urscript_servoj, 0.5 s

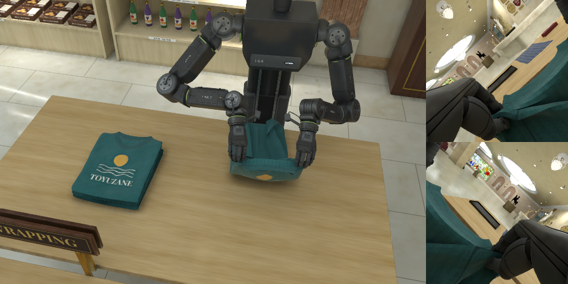R joints 40 41 -58 125 6 -74 61, 520 -101 1044, 36 5 -93, 92 13 37, 0, tips 12 29 104, 18 40 105, 3 37 105, -11 38 102, -23 40 92. L joints 19 21 -32 124 -1 -76 33, 522 95 1045, 37 -5 -93, -92 12 -37, 1, tips 13 -25 104, 18 -39 105, 4 -38 105, -11 -39 102, -23 -39 92. Torso joints 834. Base. Camera 1444 -112 2055, -70 -7 -71, -11 99 1
servoj([0.6922, 0.7127, -1.0136, 2.1789, 0.1053, -1.2973, 1.0666]) # right
rq_move(255) # right
set_thumb([0.012, 0.029, 0.104]) # right
set_index([0.018, 0.040, 0.105]) # right
set_middle([0.003, 0.037, 0.105]) # right
set_ring([-0.011, 0.038, 0.102]) # right
set_little([-0.023, 0.040, 0.092]) # right
servoj([0.3236, 0.3597, -0.5533, 2.1689, -0.0164, -1.3342, 0.5720]) # left
rq_move(253) # left
set_thumb([0.013, -0.025, 0.104]) # left
set_index([0.018, -0.039, 0.105]) # left
set_middle([0.004, -0.038, 0.105]) # left
set_ring([-0.011, -0.039, 0.102]) # left
set_little([-0.023, -0.039, 0.092]) # left
set_torso([0.834])
set_base([0.000, 0.000, 0.0000])

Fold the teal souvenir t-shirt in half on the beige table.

servoj([0.6901, 0.7154, -1.0118, 2.1957, 0.0992, -1.3083, 1.0688]) # right
set_thumb([0.017, 0.062, 0.086]) # right
set_index([0.015, 0.021, 0.094]) # right
set_middle([0.005, 0.028, 0.099]) # right
set_ring([-0.011, 0.039, 0.102]) # right
servoj([0.3216, 0.3607, -0.5524, 2.1811, -0.0166, -1.3446, 0.5716]) # left
rq_move(255) # left
set_thumb([0.017, -0.058, 0.088]) # left
set_index([0.015, -0.021, 0.094]) # left
set_middle([0.005, -0.029, 0.099]) # left
set_little([-0.023, -0.040, 0.092]) # left
